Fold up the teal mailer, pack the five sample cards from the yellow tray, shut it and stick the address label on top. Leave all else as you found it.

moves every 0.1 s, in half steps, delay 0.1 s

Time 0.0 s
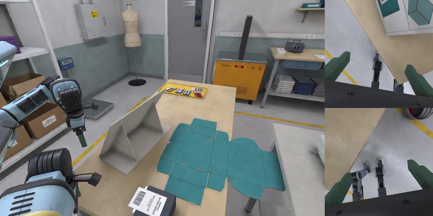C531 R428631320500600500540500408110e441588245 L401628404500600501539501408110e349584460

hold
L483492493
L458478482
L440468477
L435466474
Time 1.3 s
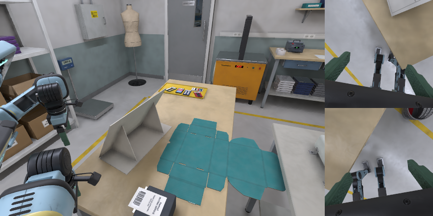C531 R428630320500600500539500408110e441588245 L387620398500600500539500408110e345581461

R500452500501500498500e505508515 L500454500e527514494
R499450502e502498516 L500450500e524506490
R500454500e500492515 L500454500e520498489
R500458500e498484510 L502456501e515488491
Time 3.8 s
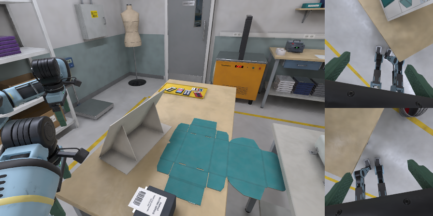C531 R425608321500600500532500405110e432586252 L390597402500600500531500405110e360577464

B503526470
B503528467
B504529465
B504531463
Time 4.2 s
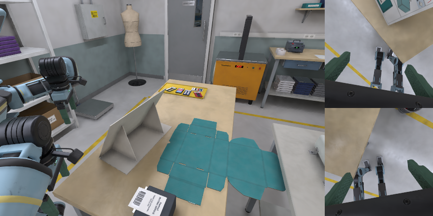C531 R421608322500600500523500403110e422586252 L394597406500600500523500403110e369577470

B504533461
B505535459
B505536458
B505537457
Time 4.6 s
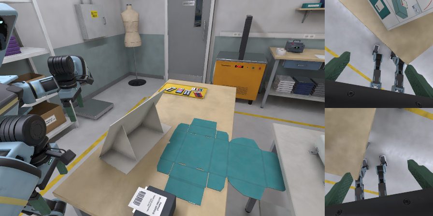C531 R417608324500600500512500401110e410586255 L400597410500600500511500401110e383577477

B505537456
B505538455
B505539454
B505540453
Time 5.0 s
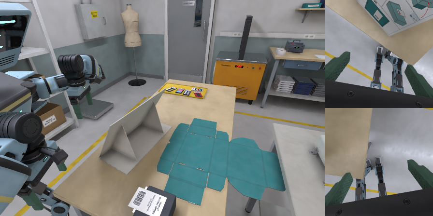C531 R413608327500600500498500400110e396586259 L407597414500600500498500400110e399577483

B505540453
B506540453
B506539453
B505539453
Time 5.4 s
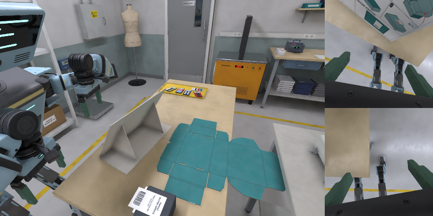C531 R408608331500600500484500401110e382586266 L416597418500600500483500401110e418577487

B505539454
B505538455
B505537456
B505536457
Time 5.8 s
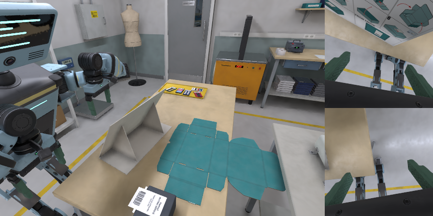C531 R404608335500600500470500404110e370586274 L424597420500600500470500405110e436577488

B505535459
B504534460
B504533462
B504531464
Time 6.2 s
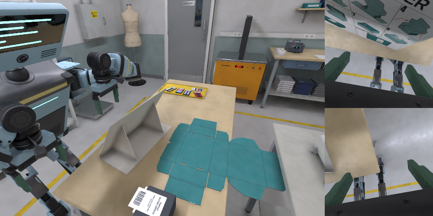C531 R402608339500600500459500409110e360586283 L432597421500600500458500409110e452577487

B503529466
B503527468
B503525470
B503523473
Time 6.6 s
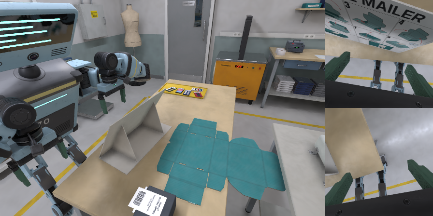C531 R400608342500600500449500414110e352586292 L439597421500600500449500414110e466577485

B502520476
B502518479
B502516481
B502513484
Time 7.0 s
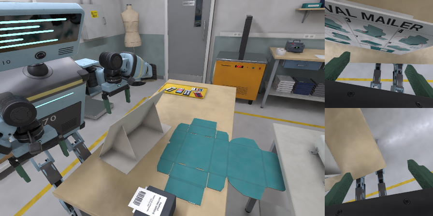C531 R399608345500600500443500418110e347586298 L443597421500600500442500418110e475577482

B501511488
B500508491
B500505493
hold
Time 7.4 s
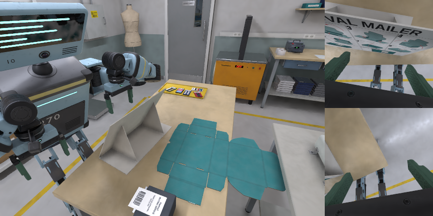C531 R399608347500600500440500420110e345586302 L446597420500600500439500421110e480577481

hold
hold
hold
hold
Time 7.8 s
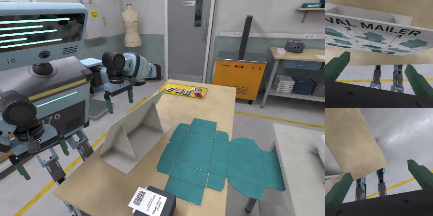C531 R398608346500600500439500421110e345586302 L446597420500600500439500421110e480577480

L534474522507474510494e496462541
L569448543516448518489e491428580
Re500498500 L580438552517436522500e482422582
L575444545518436524494e480438563
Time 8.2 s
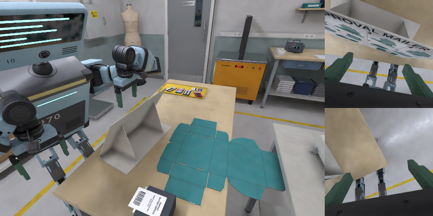C531 R398608346500600500439500421110e345586302 L456590426491599507460503408099e480569489

L567458534518436524500e481444540
L557474522520436523494e482452526
L545490513520436523500e487464515
L536504505520436523495e493486508
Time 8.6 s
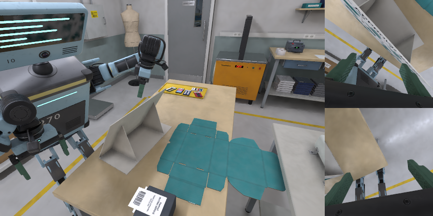C531 R398608347500600500439500421110e344586302 L470582433469594511507513401087e476557499

L533510500519434521500e500500503
L529510495519436521494
L526508495520436523500
L524510494518436524494
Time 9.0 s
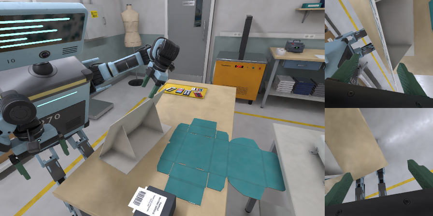C531 R398608347500600500439500421110e344586302 L476584433450586504548532418076e475556500

L524508494518436524500
L524506494519440521500
L515504496511462511500
hold
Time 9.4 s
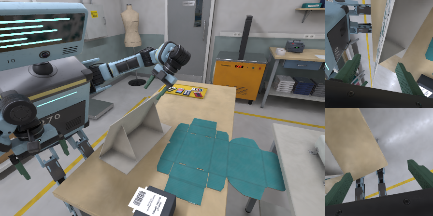C531 R398608347500600500439500421110e344586302 L481586432438578489572551452070e475559502

L500500500500498500500
L500500500
L497504500500500500497
L485518497500502500497e498500507
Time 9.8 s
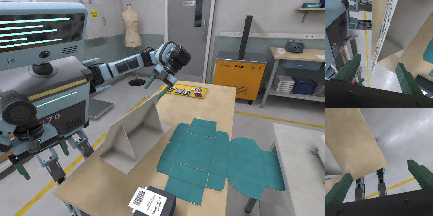C531 R398608347500600500439500421110e344586302 L482586432438577487573551454069e475559503

L472536494500502500495e499506511
L465542491e498512517
L464544492500500500494
L465544494
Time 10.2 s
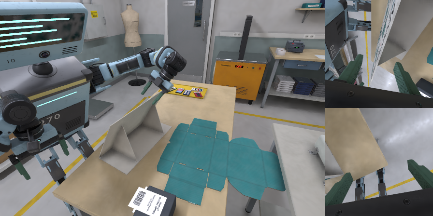C531 R398608347500600500439500421110e344586302 L476593430438577488572551454056e475561505

L467542493
L479526496
hold
hold
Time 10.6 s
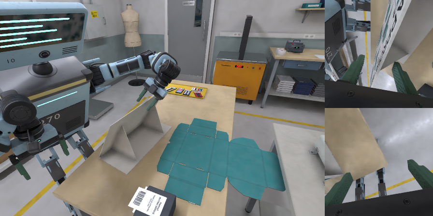C531 R398608347500600500439500421110e344586302 L470601429438577488572551454056e475564507

L500498500500498500460
L500500500500498500460
L500500500500500500460
L500500500500502500460
hold
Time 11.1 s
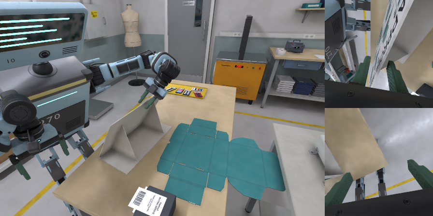C531 R398608347500600500439500421110e344586302 L470600429438577488573551454026e475564507

hold
hold
hold
L500492500
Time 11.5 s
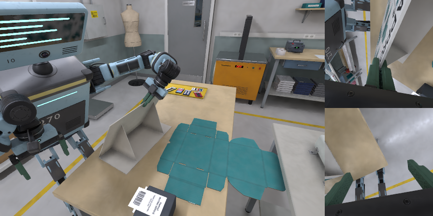C531 R398608347500600500439500421110e344586302 L470601429438578488573551454003e475564507

L502482499
L500472497
L499466498
L498456501
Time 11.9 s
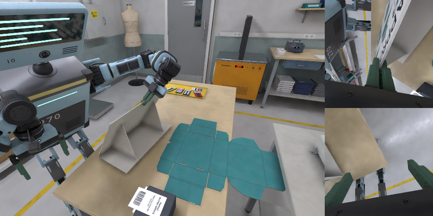C531 R398608347500600500439500421110e344586302 L470597429438578488573551454003e475563507

L501448502
L501442502e495474494
L500440500e494472495
L499442498
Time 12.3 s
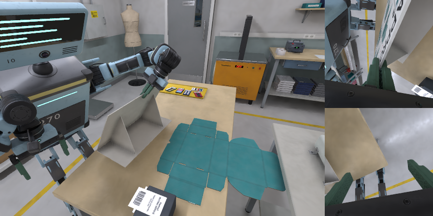C531 R398608347500600500439500421110e344586302 L470587429438578488573551454003e474559506

L498446501
L500454500
L500464500
L500480500
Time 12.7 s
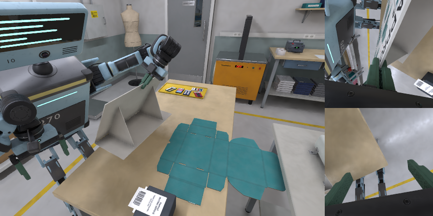C531 R398608347500600500439500421110e344586302 L470575429438578488573551454003e474554503

hold
hold
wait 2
B500503501
L500498500500500503500 B500506502
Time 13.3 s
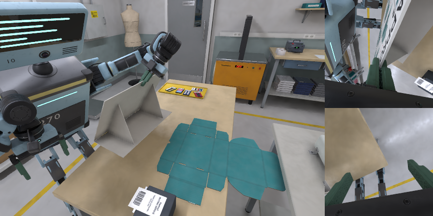C531 R398608347500600500439500421110e344586302 L470573429438578488573551454003e474554503

B500509503
B500512504
B501515506
B501518507
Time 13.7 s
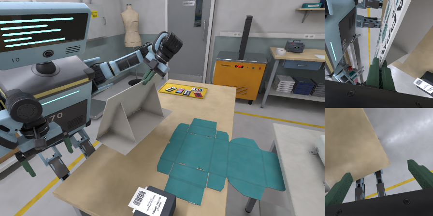C531 R401608350500600500440500420110e348586305 L472573433438577487573551454003e475554507

L501500502 B500521507
B500524508
B500526509
B501528510
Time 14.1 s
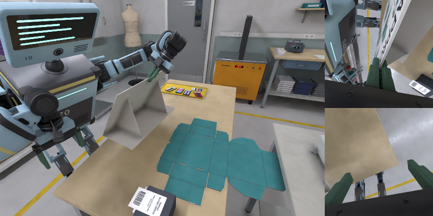C531 R409608358500600500442500419110e356586312 L478573443438577486574551456003e479554517

B501530510
B501533511
B500534512
B500535512
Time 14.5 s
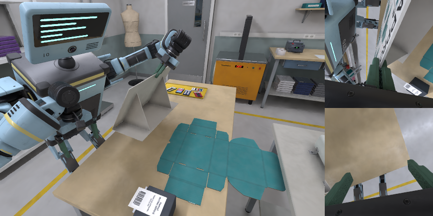C531 R419608370500600500444500417110e369586323 L486573457439577484575551458003e485554531

B500537512
B501538513
B501539514
B500539514
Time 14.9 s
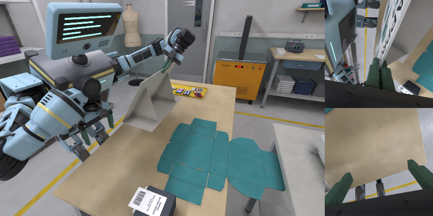C531 R432608386500600500447500415110e383586336 L495573475439577482577551461003e491554549

B500539513
B500539513
B501539514
B501539514
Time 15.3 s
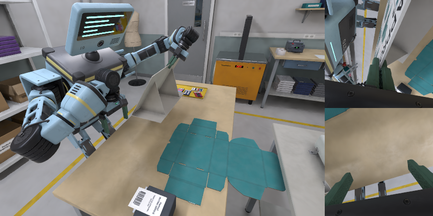C531 R444608403500600500451500413110e398586351 L504573495440577479578551464003e497554568

B501538513
B500537512
B500536512
B500534512
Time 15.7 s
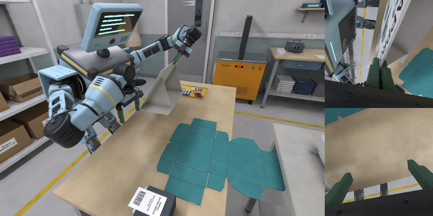C531 R456608420500600500455500411110e411586367 L512573514441577477580551467003e502554588

B501532512
B501531511
B500529510
B500526509
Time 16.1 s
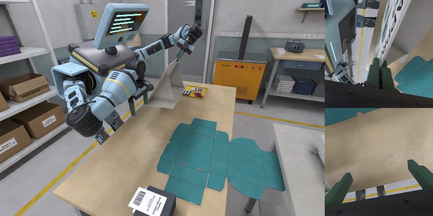C531 R466608435500600500458500409110e423586380 L519573531442577475581551470003e506554604

B500524508
B501522507
B501519506
B500515506
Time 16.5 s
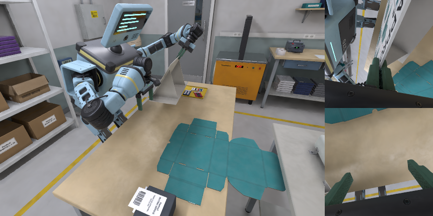C531 R472608447500600500460500408110e431586391 L523573544442577473581551472003e508554617

B500512505
B500510503
B500507502
hold
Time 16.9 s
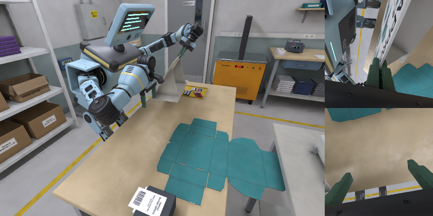C531 R476608453500600500461500408110e435586396 L525573551443577472582551473003e509554624

hold
hold
hold
hold
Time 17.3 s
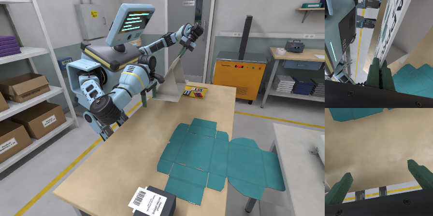C531 R476608454500600500461500408110e436586397 L525573552443577472582551474003e509554624

hold
hold
hold
L512498502501490502500
